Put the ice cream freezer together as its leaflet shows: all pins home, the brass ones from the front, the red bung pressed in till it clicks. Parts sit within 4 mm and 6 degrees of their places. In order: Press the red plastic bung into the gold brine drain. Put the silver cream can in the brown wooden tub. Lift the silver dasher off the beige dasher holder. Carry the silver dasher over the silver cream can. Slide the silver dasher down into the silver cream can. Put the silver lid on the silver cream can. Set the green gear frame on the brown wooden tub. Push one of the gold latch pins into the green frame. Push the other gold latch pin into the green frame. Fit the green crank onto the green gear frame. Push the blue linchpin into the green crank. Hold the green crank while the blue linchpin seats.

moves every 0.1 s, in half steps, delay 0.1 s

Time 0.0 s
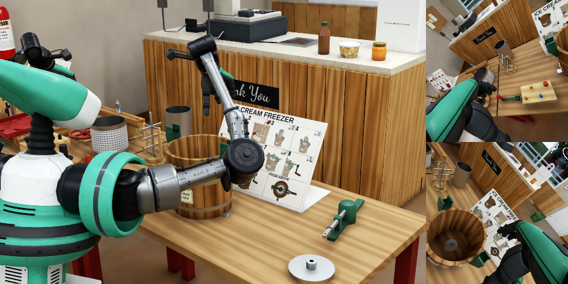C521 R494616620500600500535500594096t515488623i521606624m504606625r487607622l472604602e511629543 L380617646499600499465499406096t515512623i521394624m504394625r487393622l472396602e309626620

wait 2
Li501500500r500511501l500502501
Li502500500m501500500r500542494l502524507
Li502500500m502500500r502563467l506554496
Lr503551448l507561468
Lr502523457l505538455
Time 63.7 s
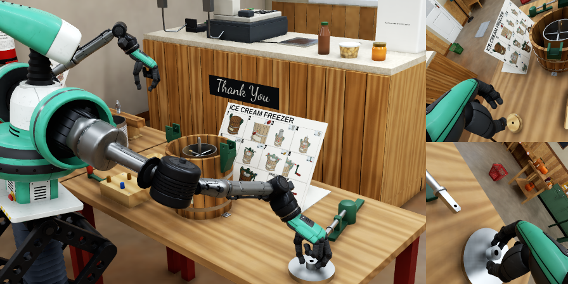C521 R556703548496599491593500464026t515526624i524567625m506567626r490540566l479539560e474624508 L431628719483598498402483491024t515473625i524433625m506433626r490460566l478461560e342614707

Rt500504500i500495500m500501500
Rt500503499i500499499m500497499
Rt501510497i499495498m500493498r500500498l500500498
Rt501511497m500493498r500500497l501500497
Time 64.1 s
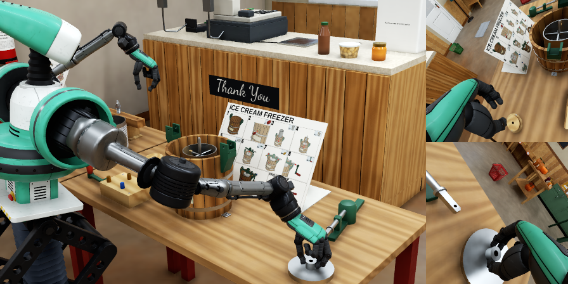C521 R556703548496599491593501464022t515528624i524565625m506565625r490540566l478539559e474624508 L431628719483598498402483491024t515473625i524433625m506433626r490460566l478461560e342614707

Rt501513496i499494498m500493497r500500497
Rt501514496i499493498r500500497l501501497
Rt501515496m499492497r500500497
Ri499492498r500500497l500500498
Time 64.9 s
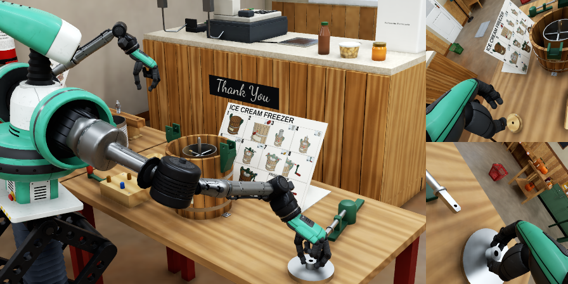C521 R556702548496599491593501464020t515529624i524564625m506564625r490540558l479540553e474624508 L431628719483598498402483491024t515473625i524433625m506433626r490460566l478461560e342614707

R500448500i498491498
R497438503500498500500t501517495m500491497r499501499l500501499
R491430514499496502500t501519494i498490497l500501499
R481420532501494503500t502520493m500490496r500501499
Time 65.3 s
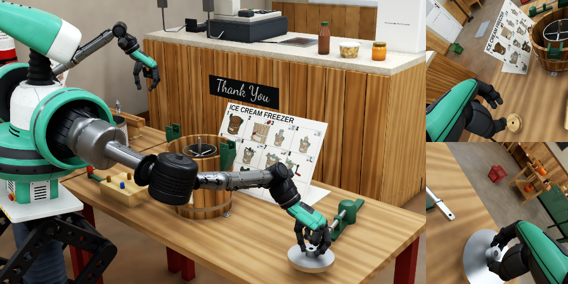C521 R555688550496599490594501466020t515529624i523564625m506564625r490542557l478542551e473620505 L431628719483598498402483491024t515473625i524433625m506433626r490460566l478461560e342614707

R473414546501490503500r500502499
R465412558503486503500
R459414563503482505500
R455418568503482505500
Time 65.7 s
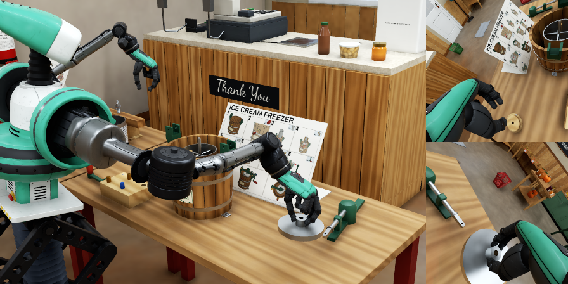C521 R547669562495600492597503476020t516529624i523564625m506564625r490543556l478542551e472615503 L431628719483598498402483491024t515473625i524433625m506433626r490460566l478461560e342614707

R454422571503480503500
R452426573503478503500t501519494i499489496e512486514
R449430574503478503500e515486519
R447432575503476503500
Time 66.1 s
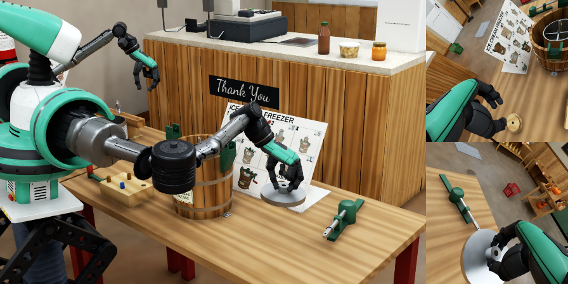C521 R537655576494600493599505490020t516529624i524564625m506564625r490543556l478542551e475613506 L431628719483598498402482491024t515473625i524433625m506433626r490460566l478461560e342614707

R443436579503474503500
R443440579502474501500
R441444580502472501500
R438448581502470501500
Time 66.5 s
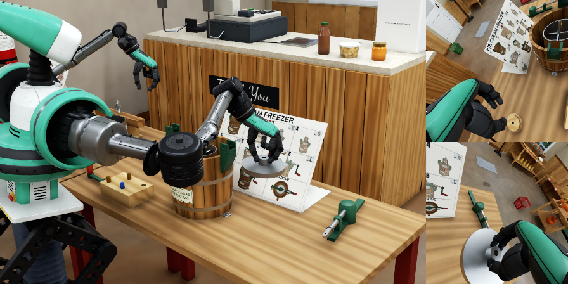C521 R525642593495600493599505511020t516529624i524564625m506564625r490543556l478542551e479612513 L431628719483598498402483491024t515473625i524433625m506433626r490460566l478461560e342614707

R436454582503468499500
R433458584503468499500
R433462584503466499500
R430468583503464499500
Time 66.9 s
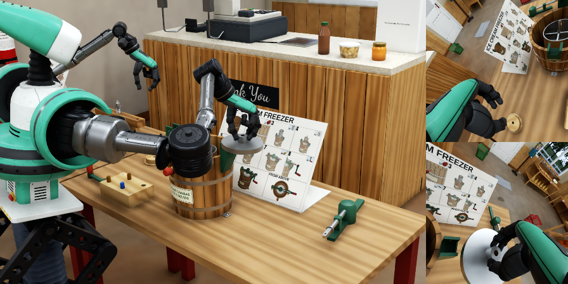C521 R511633611498600493594504535020t516529624i524564625m506564625r490543556l478542551e483611524 L431628719483598498402483491024t515473625i524433625m506433626r490460566l478461560e342614707

R427476584503462499500
R427482586501460496500
R425492583499458496500
R423502583499458496500
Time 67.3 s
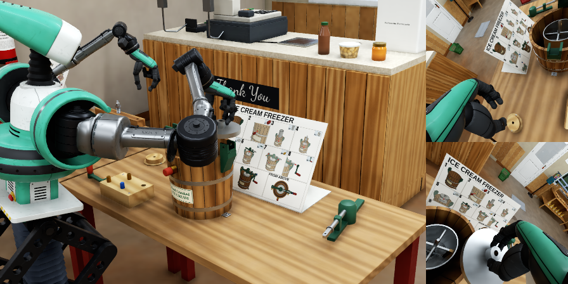C521 R493630632504600493577502564020t516529624i524564625m506564625r490543556l478542551e486611538 L431628719483598498402483491024t515473625i524433625m506433626r490460566l478461560e342614707

R427514578499458496500
R433528567499462496500
R451538547501472498500
R476542522
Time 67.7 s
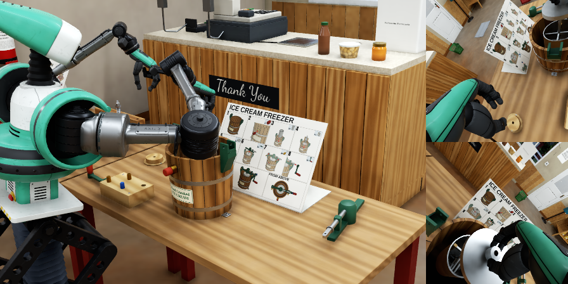C521 R481635645508599493559501580020t516529624i524564625m506564625r490543556l478542551e486613549 L431628719483598498402483491024t515473625i524433625m506433626r490460566l478461560e342614707

R492534504502496501500
R499516497
hold
hold
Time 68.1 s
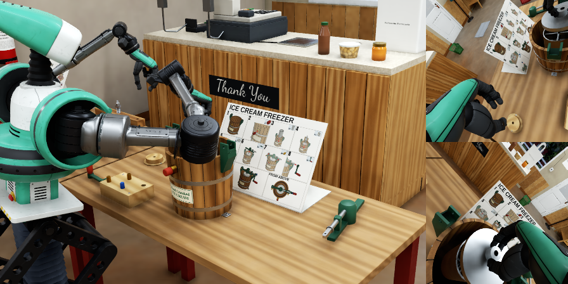C521 R481640645508599494558500581020t516529624i524563625m506564625r490543556l478542551e486615549 L431628719483598498402483491024t515473625i524433625m506433626r490460566l478461560e342614707

hold
R503510503
R505522506499500497500
R503528505
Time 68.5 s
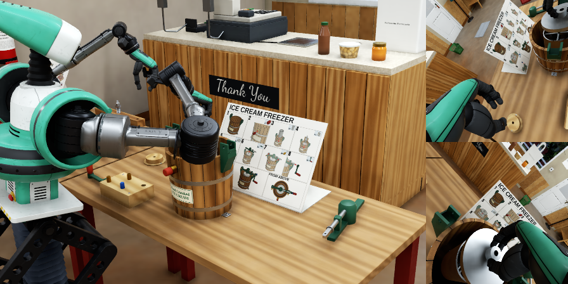C521 R481642646509599494558500581020t516529624i524563625m506564625r490543556l478542551e486616549 L431628719483598498402483491024t515473625i524433625m506433626r490460566l478461560e342614707

R499526502
R500524500
R499526497
R499528497
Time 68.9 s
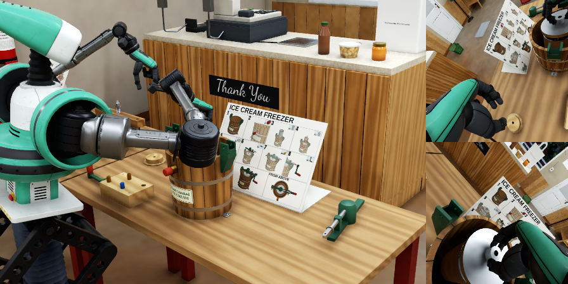C521 R481649646509599493558500581020t516529624i524563625m506564625r490543556l478542551e485619548 L431628719483598498402483491024t515473625i524433625m506433626r490460566l478461560e342614707

R500528500
R500528500
R498524499
R498512499
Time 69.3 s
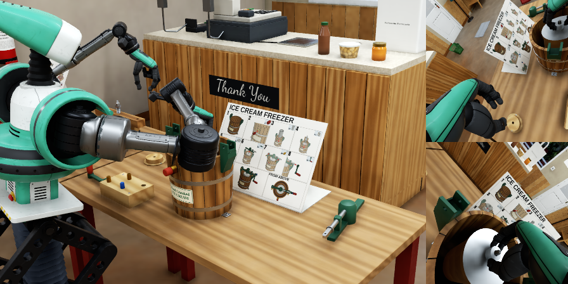C521 R481655646509599493558500581020t516529624i524563625m506564625r490543556l478542551e485621547 L431628719483598498402483491024t515473625i524433625m506433626r490460566l478461560e342614707

Rt500519494
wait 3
R500502500t500515496i498492498m500493497
Rt500505499i499497499m500497499
Rt500499500i500501500m500501500
Rt500499500i501501500m500501500
Rt500499500i500502500m500502500
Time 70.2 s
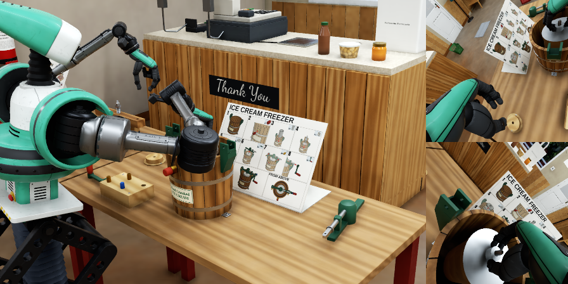C521 R481655646509599494558500581024t515526624i525565625m506566625r490543556l478542551e485621547 L431628719483598498402483491024t515473625i524433625m506433626r490460566l478461560e342614707

Rt500498500i500502500m500502500
Rt500495500i500506500m500506500r500499501l500499501
Rt500492500i500508500m500508500r500499502
Rt500495500r500498506l501498505
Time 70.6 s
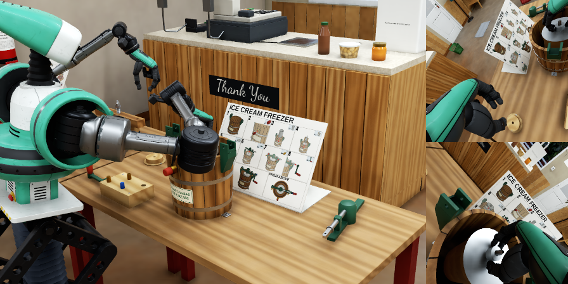C521 R481655646509599493558500581034t515522624i524571625m506571625r490542557l478541552e485621547 L431628719483598498402483491024t515473625i524433625m506433626r490460566l478461560e342614707

Rt500497500r500499504l501499503
Rr500499507l501499506
hold
Rr500499503l500499504
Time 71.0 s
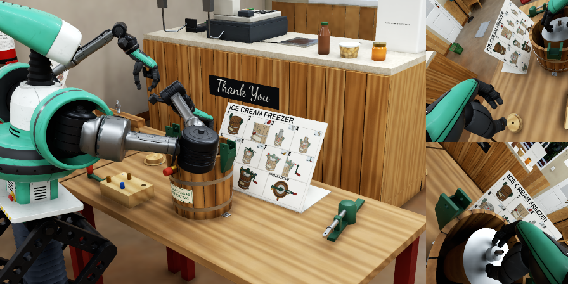C521 R481655646509599494558500581040t515519624i524574625m506575625r490540565l479539559e485621547 L431628719483598498402483491024t515473625i524433625m506433626r490460566l478461560e342614707

Rr500500502
hold
R500496500r500500501
R500478500
R500458500
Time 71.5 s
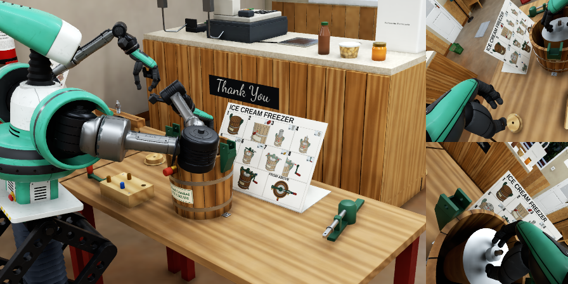C521 R481653646509599494558500581040t515519624i524574625m506575625r490540566l478539560e485621547 L431628719483598498402483491024t515473625i524433625m506433626r490460566l478461560e342614707

R500444500
R501440498
R509444497
R523456493
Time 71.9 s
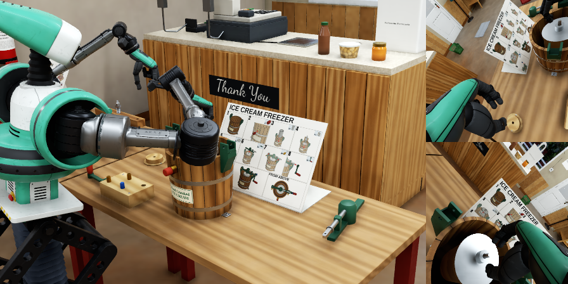C521 R483640646509599494558500582040t515519624i524574625m506575625r490540566l478539560e486615549 L431628719483598498402483491024t515473625i524433625m506433626r490460566l478461560e342614707

R549466484
R571476476
R568482478
R549488484
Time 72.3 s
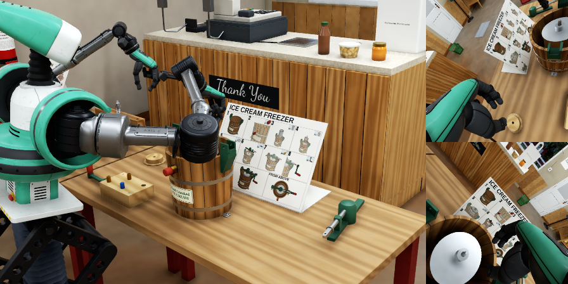C521 R496635642509599494558500582040t515519624i524574625m506575625r490540566l478539560e486613543 L431628719483598498402483491024t515473625i524433625m506433626r490460566l478461560e342614707

R526492491
hold
hold
hold
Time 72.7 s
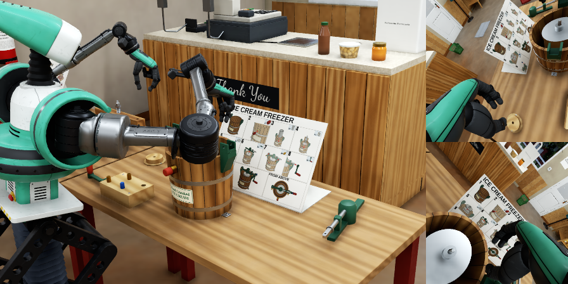C521 R498635641509599493558500582040t515519624i524574625m506575625r490540566l478539560e486612542 L431628719483598498402483491024t515473625i524433625m506433626r490460566l478461560e342614707

hold
B499495504
B498487511
B496478519
B494469525
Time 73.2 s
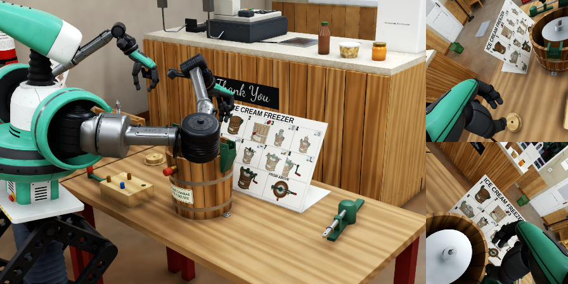C521 R498635641509599493556500583040t515519624i524574625m506575625r490540566l478539560e490612541 L429628718483598497402483489024t515473625i524433625m506433626r490460566l478461560e340614701

B493461531
B492455537
B492450541
B491447544
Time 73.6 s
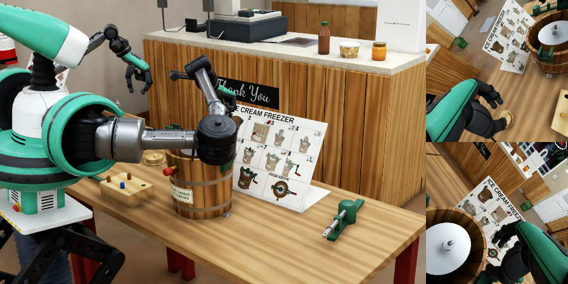C521 R500635636510599495546500589040t515519624i524574625m506575625r490540566l478539560e503612537 L423628705483598496404483477024t515473625i524433625m506433626r490460566l478461560e337614680

B491445545
B491446545
B492448543
B492451540
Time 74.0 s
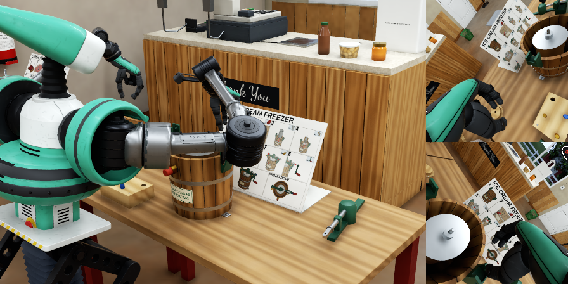C521 R503634632510599496534500594040t515519624i524574625m506575625r490540566l478539560e519612534 L417628689484598494408483465024t515473625i524433625m506433626r490460566l478461560e335614654

B492456535
B493464530
B495472523
B497481516
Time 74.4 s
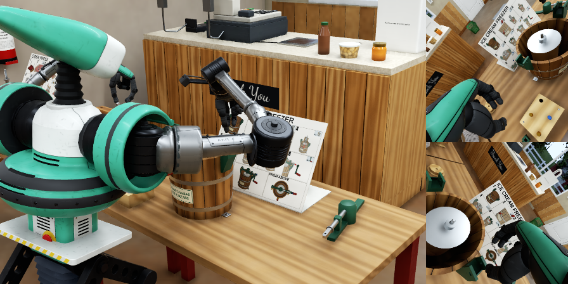C521 R506635629510599497525500597040t515519624i524574625m506575625r490540566l478539560e530612534 L415627679484598492412483457024t515473625i524433625m506433626r490460566l478461560e336614636

B498490509
hold
hold
hold
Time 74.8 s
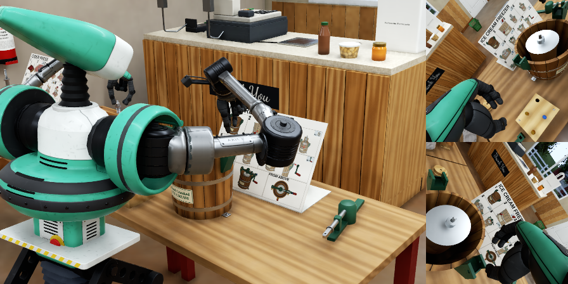C521 R506635630511599497523500597040t515519624i524574625m506575625r490540566l478539560e532613534 L414628677485598492413483455024t515473625i524433625m506433626r490460566l478461560e337614633

hold
R505500497t500499500i499501500m500501500
R522506495498506499500t500494500i499507500m500506500
R542512490497512497500t500488500i500512500m500512500
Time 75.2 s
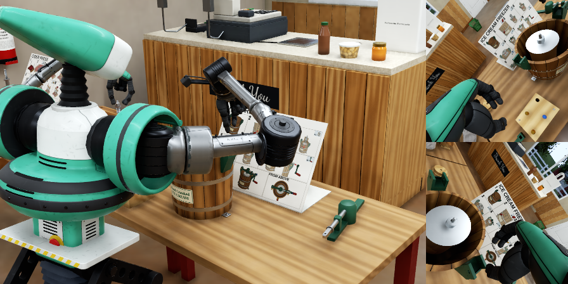C521 R508635629511599497525500597043t515518624i523576625m506576625r490540566l478539560e532613533 L414628677485598492412483455024t515473625i524433625m506433626r490460566l478461560e337614633

R566526487496518499500t500486500i500514500m500514500
R584538484496524499500
R592544480497528497500i500505500
R593546478497528497500t500498500
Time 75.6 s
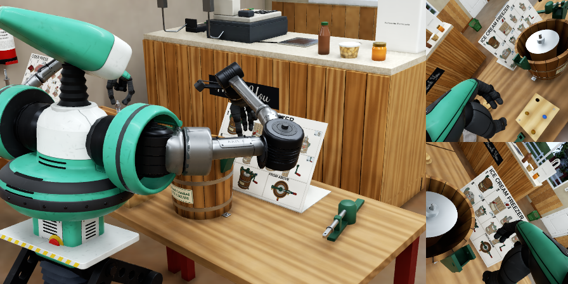C521 R524643625511599492541503591070t515504624i524590625m506590625r490540566l478539560e534614527 L414628677485598492412483455024t515473625i524433625m506433626r490460566l478461560e337614633

R592548480500526497500
R592550480500528497500
R592552480501528498500
R591550482503528500500
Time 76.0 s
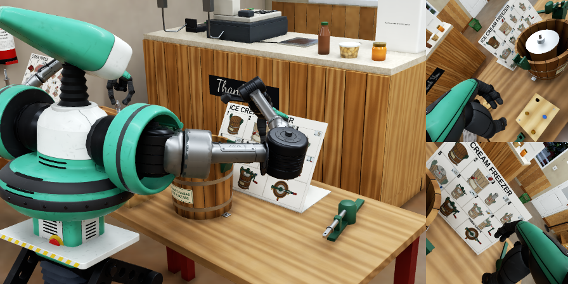C521 R545654621510599489559503581072t515503624i524590625m506590625r490540566l478539560e535617521 L414628677485598492412483455024t515473625i524433625m506433626r490460566l478461560e337614633

R592550480503530500500
R591552482506530499500
R591552482506530499500
R591554482507530501500
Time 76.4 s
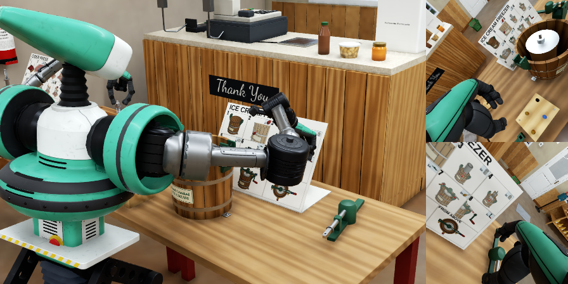C521 R565665617507599490576501565072t515503624i524590625m506590625r490540566l478539560e534620520 L414628677485598492412483455024t515473625i524433625m506433626r490460566l478461560e337614633

R591554482509530502500
R588554482509530502500
R587552483509530502500
R582552482510528503500
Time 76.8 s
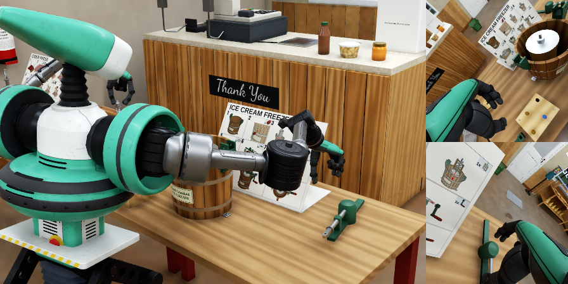C521 R582676614503600495587500549072t515503624i524590625m506590625r490540566l478539560e533623522 L414628677485598492412483455024t515473625i524433625m506433626r490460566l478461560e337614633

R566542487510522503500
R545528493506516502500
R523514498503508500500
hold
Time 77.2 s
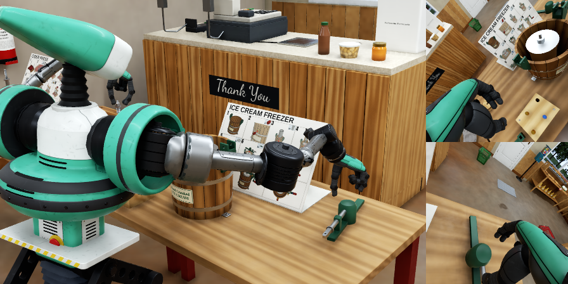C521 R594684611499600499594501535072t515503624i524590625m506590625r490540566l478539560e532626527 L414628677485598492413483455024t515473625i524433625m506433626r490460566l478461560e337614633

hold
hold
hold
hold
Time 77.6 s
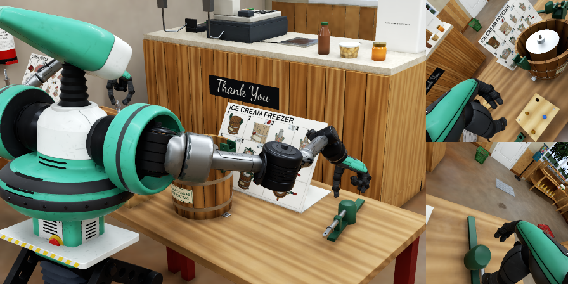C521 R595684611500600500594500535072t515503624i524590625m506590625r490540566l478539560e532626527 L414628677485598492412483455024t515473625i524433625m506433626r490460566l478461560e337614633

R500500500
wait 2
R498518506500502500500
R500538510
R500548510502500501500
R499550504
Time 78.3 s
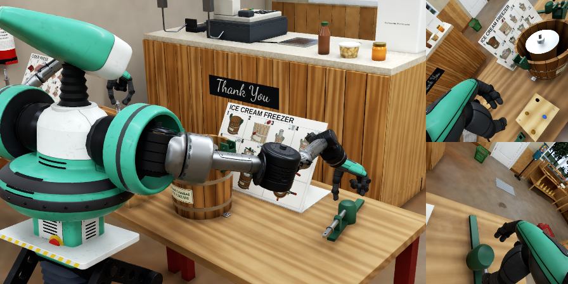C521 R595690613500600500594500534072t515503624i524590625m506590625r490540566l478539560e530628530 L414628677485598492412483455024t515473625i524433625m506433626r490460566l478461560e337614633

R499544502
R499536502
R500530500
R498526499
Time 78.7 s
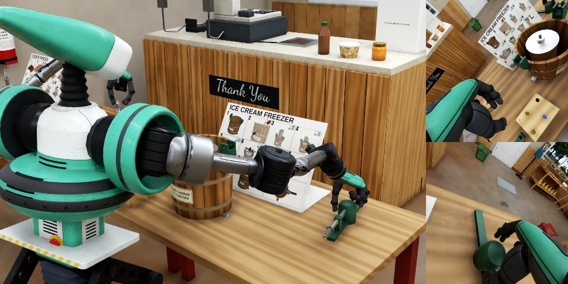C521 R595699613499600501594500535072t515503624i524590625m506590625r490540566l478539560e528631533 L414628677485598492412483455024t515473625i524433625m506433626r490460566l478461560e337614633

R498514499
hold
hold
hold
Rt500506500i500495500m500495500
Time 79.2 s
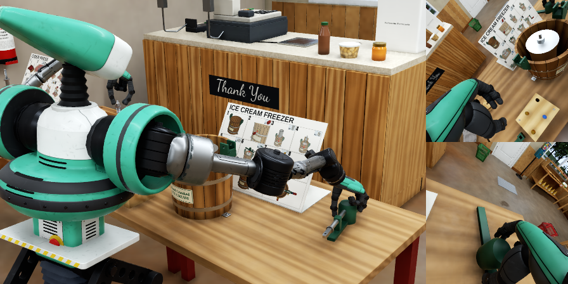C521 R594701613500600501594500535072t515503624i524590625m506590625r490540566l478539560e527632534 L414628677485598492412483455024t515473625i524433625m506433626r490460566l478461560e337614633

hold
Ri500495500m500495500
Rt500505500i500495500m500495500
Rt500505500i500495500m500495500
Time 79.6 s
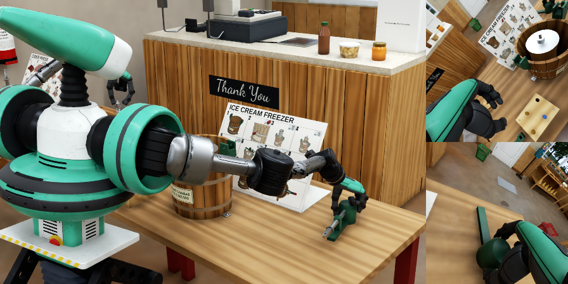C521 R594701613500600501594500535060t515510624i524584625m506584625r490540566l478539560e527632534 L414628677485598492412483455024t515473625i524433625m506433626r490460566l478461560e337614633

Rt500505500i500495500m500495500
Rt500504500i500495500m500495500
R500500500t500504500i500500501m500499500
Rt500506500i500497500m500497500
Rt501521497i499490499m500490498r500500497l501501498
Rt503534491i498482496m500483495
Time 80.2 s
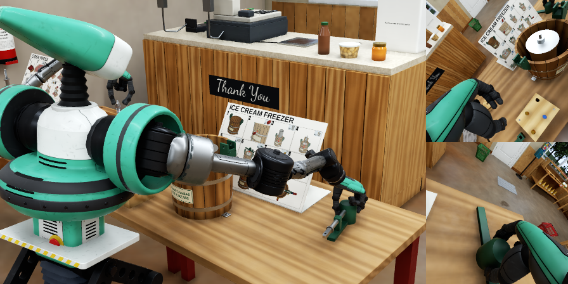C521 R594702613500600501594500535048t515516624i524579625m506579625r490540564l479540558e527632534 L414628677485598492412483455024t515473625i524433625m506433626r490460566l478461560e337614633

Rt504537489i498480496m500481494r500500497l501500497
Rt504538488i498479496m500480494r500500497l500500498
Rt504538488r500500497l500500498
Rr500500497l500500498
Rm499480494r500500497l501501498
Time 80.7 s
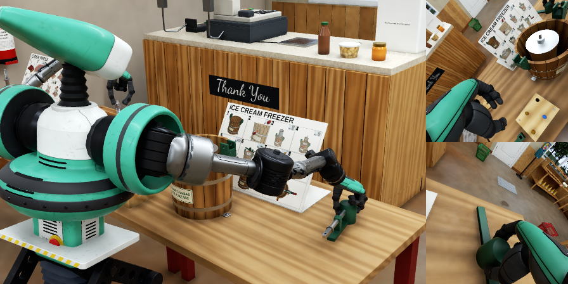C521 R594702613500600501594500535048t515516624i524579625m506579625r490540561l479540555e527632534 L414628677485598492412483455024t515473625i524433625m506433626r490460566l478461560e337614633

hold
R500488500r500501497l500501498
R502468501
R502444501
